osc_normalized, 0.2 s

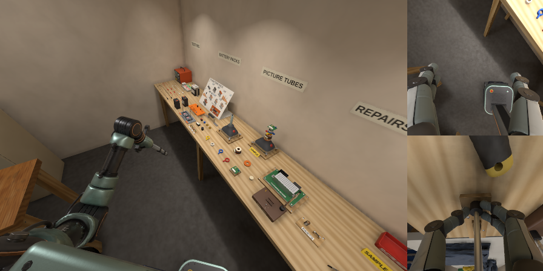R 143 -725 34, -25 -22 -94, 66 -75 0, 18, tips 0 -18 145, 12 17 147, -12 18 147. L 538 366 303, 31 2 -95, -1 -100 -3, 126, tips 0 75 145, 12 -74 147, -12 -74 147. Base. Head 11 43. Camera 134 15 853, 71 13 -69, 18 -98 0

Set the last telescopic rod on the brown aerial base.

[0.000, 0.001, 0.011, 0.000, 0.000, 0.000, 0.99, 0.000, 0.147, -0.098, 0.000, -0.121, -0.062, 0.000, -0.126, -0.062, 0.000, 0.000, 0.000, 0.000, 0.000, 0.000, -1.00, 0.000, 0.000, 0.000, 0.000, 0.000, 0.000, 0.000, 0.000, 0.000, 0.000, 0.000, 0.000, 0.000, 0.000]
